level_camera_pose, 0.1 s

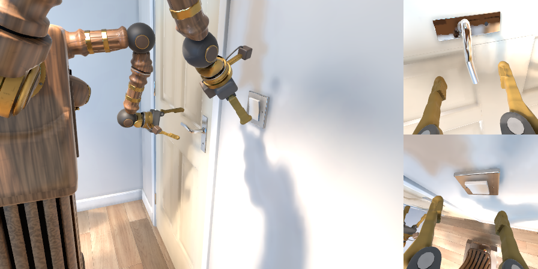R 98 161 684, 47 64 60, 36 48 -80, 100. L -77 345 1052, 90 19 40, -12 98 -19, 100. Camera 1373, 2 35 94, 100 -5 0
R524540421547564560536548420100 L481586513590519540488598481100

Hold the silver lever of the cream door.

R526541422549561562536550422100 L485587515590517540489598482100
